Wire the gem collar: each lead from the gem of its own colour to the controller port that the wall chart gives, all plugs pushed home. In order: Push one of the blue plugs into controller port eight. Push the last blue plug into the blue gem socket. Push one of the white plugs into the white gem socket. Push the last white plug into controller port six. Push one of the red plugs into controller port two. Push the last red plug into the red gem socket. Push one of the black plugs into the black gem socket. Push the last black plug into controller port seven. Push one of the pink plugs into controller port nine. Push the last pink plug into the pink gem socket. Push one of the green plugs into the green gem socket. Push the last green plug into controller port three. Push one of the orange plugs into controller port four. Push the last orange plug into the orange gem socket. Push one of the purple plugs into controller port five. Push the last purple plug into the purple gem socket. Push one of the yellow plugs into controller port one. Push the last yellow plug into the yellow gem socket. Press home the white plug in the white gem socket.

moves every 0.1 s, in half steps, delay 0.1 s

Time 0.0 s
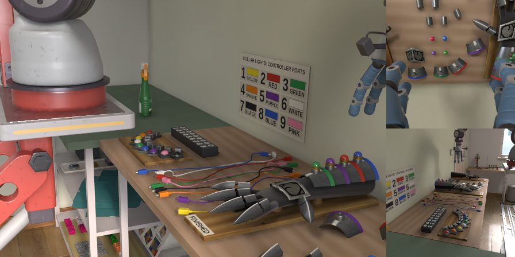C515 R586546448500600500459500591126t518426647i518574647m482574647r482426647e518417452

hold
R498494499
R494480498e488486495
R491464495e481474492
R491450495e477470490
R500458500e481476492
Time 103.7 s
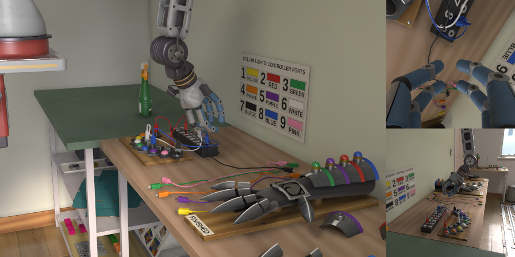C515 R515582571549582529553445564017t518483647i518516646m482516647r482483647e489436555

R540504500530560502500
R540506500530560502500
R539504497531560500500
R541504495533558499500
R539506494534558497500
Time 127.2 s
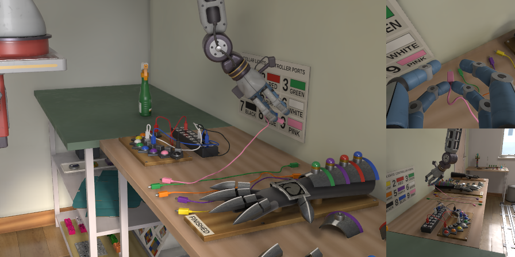C515 R558568569564576509498513401026t518479647i518521647m482508645r482491644e486428551

R483432535510500538500
R475454547507496538500
R465484547506496539500
R458506540503496539500
R456520530499496538500
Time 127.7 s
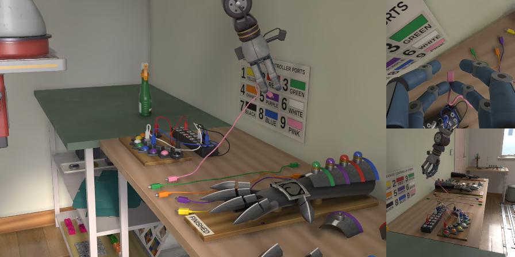C515 R551556579535592516493520402026t518479647i518521647m482508645r482491644e481419551

R454526523499496538500
R452532517499498538500
R451534514497498537500
R451536511496498539500
R451540511496496539500
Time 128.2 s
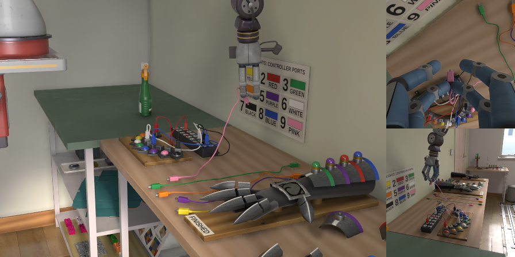C515 R537564584502599515489515402026t518479647i518521647m482508645r482491644e484426554

R452546509494496537500
R455552509493498539500
R458562509492498538500
R462572510493498536500
R468576510494496532500
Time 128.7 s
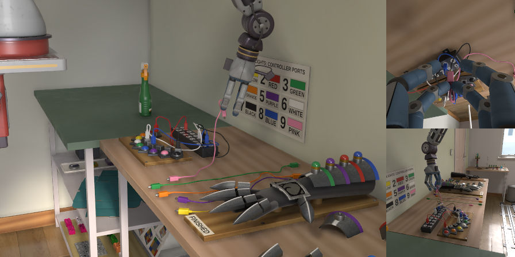C515 R524577587468594509488505401026t518479647i518521647m482508645r482491644e491446559

R476574506495498527500
R483556504496498517500
R490538502498498509500
R495518503
R499506502
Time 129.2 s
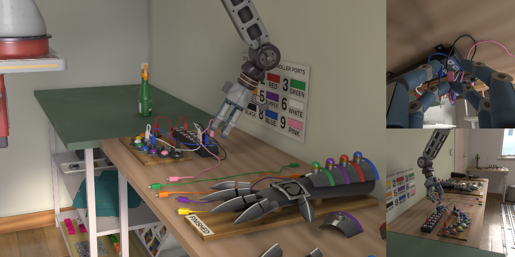C515 R519592588452587505490500400026t518479647i518521647m482508645r482491644e495463561

hold
hold
R496504499496500489500
R493508499494500479500
R494508500496500483500
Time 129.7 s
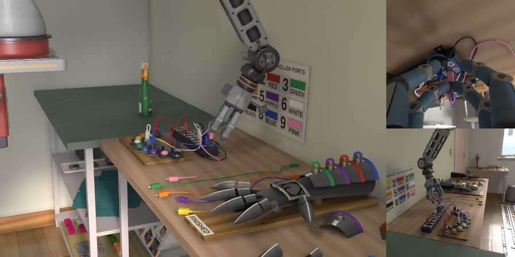C515 R518593588456590503490499401026t518479647i518521647m482508645r482491644e493459563

R498510499
R501510498
R501510498
R500512500
R500512500
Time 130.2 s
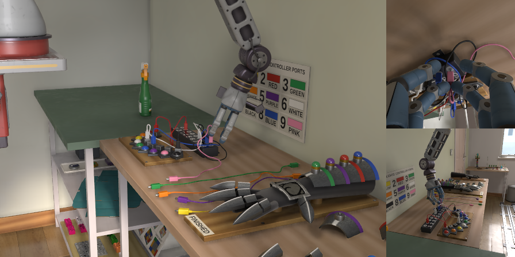C515 R518595588461592502490498401026t518479647i518521647m482508645r482491644e493460563

R499516502
R497518500
R496518499
R494520498
R494520498
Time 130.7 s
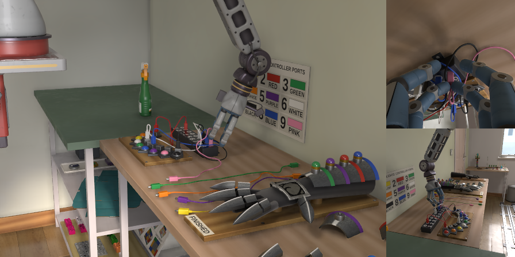C515 R518597588460592503490498401026t518479647i518521647m482508644r482491644e494462563

hold
hold
R496512499t500503500i500496500m500506503r500494503
R497504500t500502499i500497499m500503502r500496502
R497502500t500507498i500490497m500496499r500504500
R500496500m500493498
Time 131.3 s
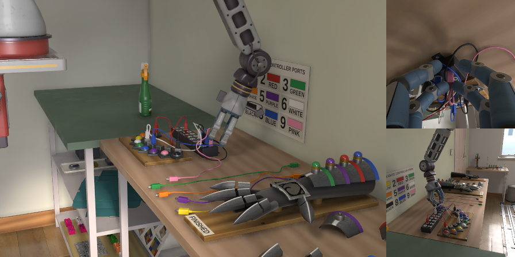C515 R518598588460592502490498401021t518481646i518518646m482511645r482488645e494462563

R507478498503498497500t500504499
R513460498505490497500t500499502i500503502m500508502r500494502
R514448496510472498500m500511502r500492502
R510448495516452500500r500491501
R502454489520442504500t500499500m500504500r500497500
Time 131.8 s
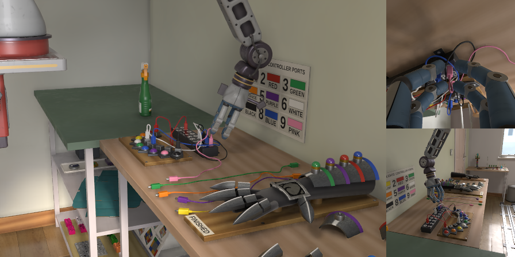C515 R520590587462592502504504400015t518484647i518515646m482515647r482485647e492454562

R493462484522440505500m500499500
R487474478522440508500i500501500m500499500r500501500
R484482473521438510500
R482492472521438513500r500501500
R481496473521440515500
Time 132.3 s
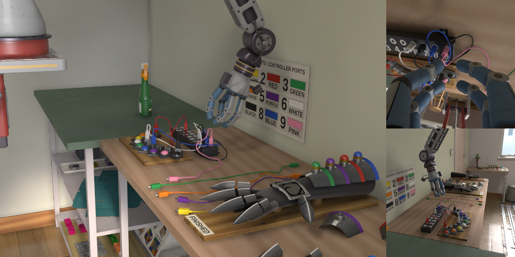C515 R517582582456590498554524420017t518483646i518516646m482517647r482483647e492449560

R481500473523440517500
R479502472524442515500
R479504472525442516500
R481504470527442518500
R481504470526444519500
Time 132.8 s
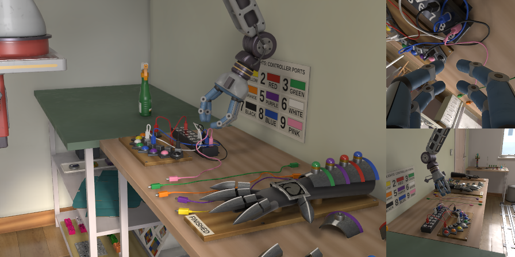C515 R511582574447584491581547465017t518483646i518516646m482517647r482484647e494452558

R481504470527446521500
R482506472530446520500
R482506469531446522500
R480506467532448524500
R483508467532448524500
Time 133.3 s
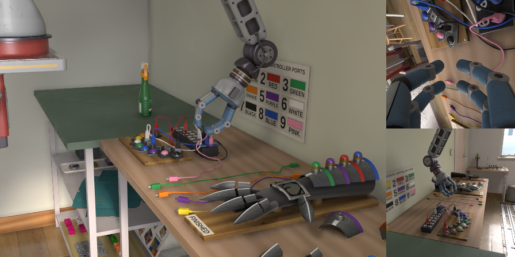C515 R506583566438577484574564520017t518483646i518516646m482517647r482484647e495456556

R483508464535450524500
R483506464536452526500
R484508463538454527500
R487510463538454527500
R487512460539456528500
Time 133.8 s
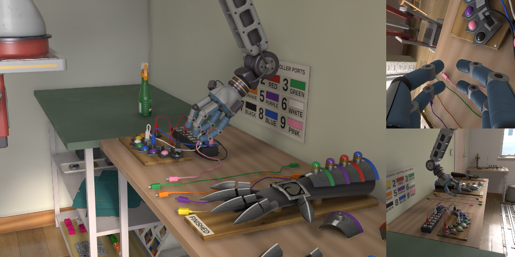C515 R501584557430568479540562568017t518483646i518516646m482517647r482484647e498462553

R487512460541458529500
R487516457543458529500
R488518456543460529500
R487524454543464529500
R488530456545466531500
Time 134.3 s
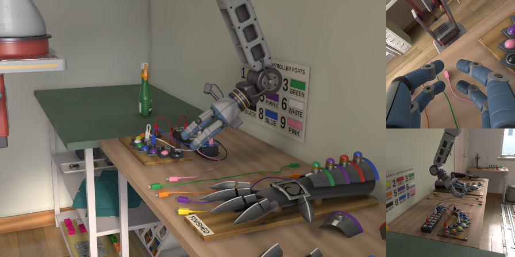C515 R498588545422557476496534594017t518483646i518516646m482517647r482484647e501471547

R488536461542470528500
R489536470536474523500
R488532480524482515500
R489526488512490508500
R493516496
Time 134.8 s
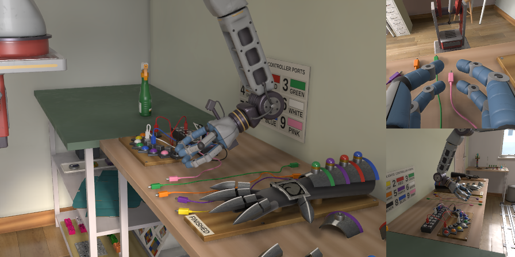C515 R494596537417549475471501596017t518483646i518516646m482517647r482484647e502483543

hold
R500500500500500500500
R500500500
R500502500t500501500i500499500m500498500r500502500
R496510499500502500500t500502499i500497499m500496499r500503499
R489518498500504500500t500507497i500489496m500489496r500511496
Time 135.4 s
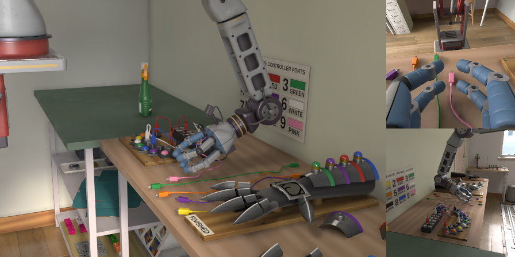C515 R494598537417549474470500596016t518484646i518516646m482516647r482485647e502484542

R487526497500506500500t500499500i500500501m500499500r500501500
R487528497500506500500t500503499i500495498m500494498r500506498
R490524497500504500500t500497502i500504502m500504502r500496502
R494516498t500500501i500498500m500499500r500501500
R498508499i500503502m500505502r500496502
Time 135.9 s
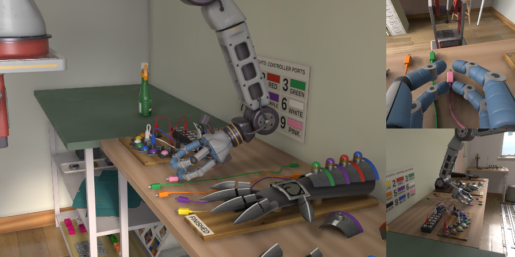C515 R490604536415548478474500597010t518486646i518512645m482511645r482489645e502489541

Rr500497501
Rr500496501
Rm500504501
Rt500493500i500508500m500490496r500510496
Rm500484493r500516493
Rm500485493
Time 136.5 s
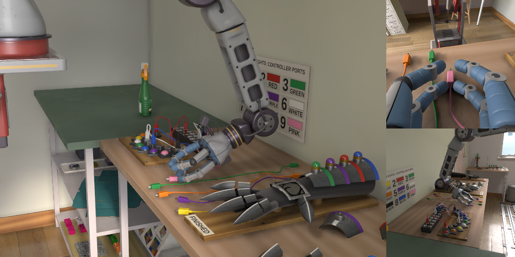C515 R490604536415549478475500597018t518483646i518517647m482509645r482492644e502489541

Rm499489495r500510495
Rm499489495
Rm499490495
Rm499490496
Rm498490496
Rm498491496
Rm498491496
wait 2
R499482502
R499458504500498497500
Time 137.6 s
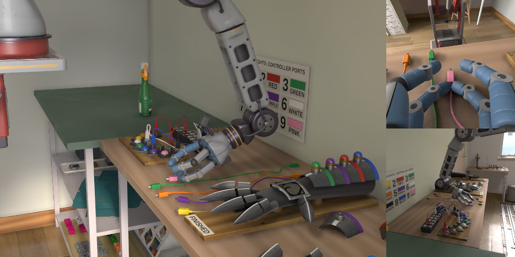C515 R490603536415549478475500597026t518479646i518521647m482508644r482492644e502488541

R498428511503490490500
R499408520507482482500
R499402526510478477500
R501410527512478474500
R502420525515478473500
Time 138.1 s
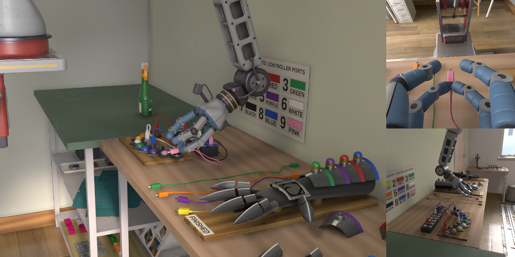C515 R490582541429564470460499592026t518479646i518521647m482508644r482492644e498455548

R503428524515478473500
R505434522515480473500
R503436524516480472500
R503440524516480472500
R502442525516480472500
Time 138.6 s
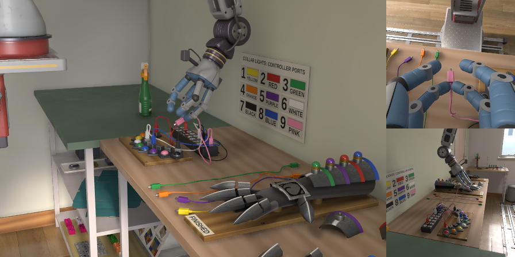C515 R492565547454583469443499582026t518479646i518521647m482508644r482492644e485426552

R500446524518480473500
R499448526518480473500
R501452527519480474500
R498456530519478474500
R495460533519478474500
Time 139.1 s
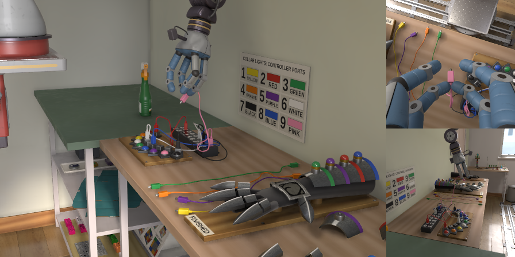C515 R493552554481596478429502570026t518479646i518521647m482508644r482492644e469406551

R493464539519478474500
R490468542520476477500
R488474545521474479500
R485480548520474480500
R481488553520474480500
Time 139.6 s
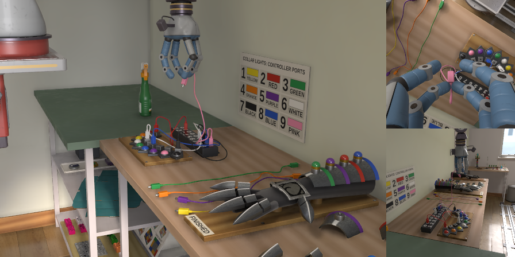C515 R491545566505600494416508554026t518479646i518521647m482508644r482492644e456395551

R477500557520472483500
R476510559523472485500
R476528561523472488500
R475548557525472490500
R477578549524476494500
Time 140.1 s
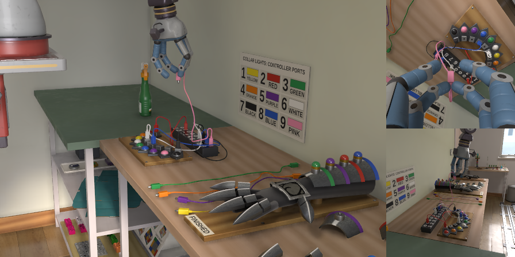C515 R486549582518597516406511533026t518479646i518521647m482508644r482492644e455397558

R481598531525482498500
R488610508524490500500
R492608482524498502500
R489596451522508505500
R485584434519514506500
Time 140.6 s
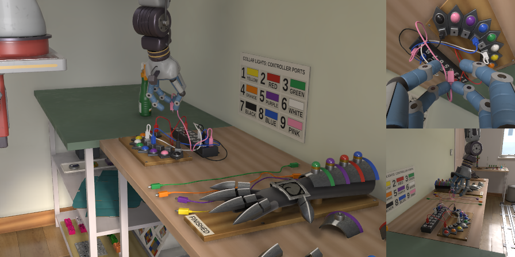C515 R482575582516591537404505529026t518479646i518521647m482508644r482492644e478423562

R485576453517512504500
R490572484513504503500
R497556503507500501500
R501538508
R502518504501500498500
